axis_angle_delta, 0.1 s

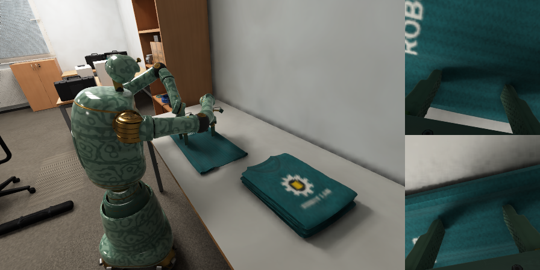R 593 -12 24, 0 0 -100, 0 -100 0, 74. L 409 -11 26, 1 0 -100, 0 -100 0, 75. Base. Camera 59 -1014 623, 38 79 -48, 88 -47 -9

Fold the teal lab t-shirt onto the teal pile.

right position: 0.0 0.0 -0.4
left position: 0.0 0.0 -0.3
base: 0.0 0.0 0.0
